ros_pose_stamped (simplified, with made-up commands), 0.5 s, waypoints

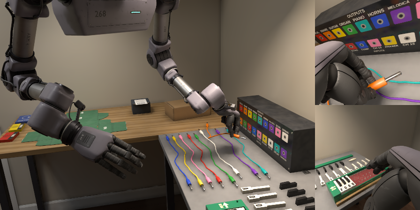R 257 -130 252, 10 66 -75, 97 9 21, 96, tips 15 -12 123, 26 105 124, 5 106 125, -16 106 122, -40 102 103. L 153 468 105, 9 2 -100, 12 -99 -1, 5, tips 13 -36 124, 21 -57 127, 5 -56 125, -12 -43 56, -28 -40 51. Base. Camera 850 -471 596, -76 58 -29, 62 78 -6
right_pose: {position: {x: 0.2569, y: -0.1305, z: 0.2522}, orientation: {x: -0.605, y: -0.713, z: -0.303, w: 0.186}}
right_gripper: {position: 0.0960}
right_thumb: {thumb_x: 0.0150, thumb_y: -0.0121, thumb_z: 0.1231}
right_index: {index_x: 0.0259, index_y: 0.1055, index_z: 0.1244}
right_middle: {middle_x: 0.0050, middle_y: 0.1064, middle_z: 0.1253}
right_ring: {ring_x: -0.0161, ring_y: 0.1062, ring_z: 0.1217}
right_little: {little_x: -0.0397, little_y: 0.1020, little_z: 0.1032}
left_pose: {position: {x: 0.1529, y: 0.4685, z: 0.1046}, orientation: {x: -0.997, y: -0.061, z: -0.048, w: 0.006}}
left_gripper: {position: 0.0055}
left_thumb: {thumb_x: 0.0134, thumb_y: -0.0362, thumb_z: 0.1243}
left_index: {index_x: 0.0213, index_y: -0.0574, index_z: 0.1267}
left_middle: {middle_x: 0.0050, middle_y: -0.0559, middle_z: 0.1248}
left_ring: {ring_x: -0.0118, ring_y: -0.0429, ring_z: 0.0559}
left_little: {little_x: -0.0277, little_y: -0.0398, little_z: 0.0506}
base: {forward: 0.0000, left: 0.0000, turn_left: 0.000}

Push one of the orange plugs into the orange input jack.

right_pose: {position: {x: 0.2571, y: -0.1305, z: 0.2521}, orientation: {x: -0.605, y: -0.713, z: -0.303, w: 0.185}}
right_thumb: {thumb_x: 0.0150, thumb_y: -0.0120, thumb_z: 0.1231}
right_index: {index_x: 0.0259, index_y: 0.1054, index_z: 0.1244}
right_ring: {ring_x: -0.0161, ring_y: 0.1062, ring_z: 0.1218}
left_pose: {position: {x: 0.0444, y: 0.5540, z: 0.1057}, orientation: {x: -0.922, y: -0.384, z: -0.041, w: 0.017}}
left_gripper: {position: 0.0000}
left_thumb: {thumb_x: 0.0200, thumb_y: -0.0731, thumb_z: 0.1060}
left_index: {index_x: 0.0193, index_y: -0.0336, index_z: 0.1158}
left_middle: {middle_x: 0.0050, middle_y: -0.0398, middle_z: 0.1157}
left_ring: {ring_x: -0.0117, ring_y: -0.0430, ring_z: 0.0559}
left_little: {little_x: -0.0275, little_y: -0.0398, little_z: 0.0505}
base: {forward: 0.0000, left: -0.0001, turn_left: 0.000}
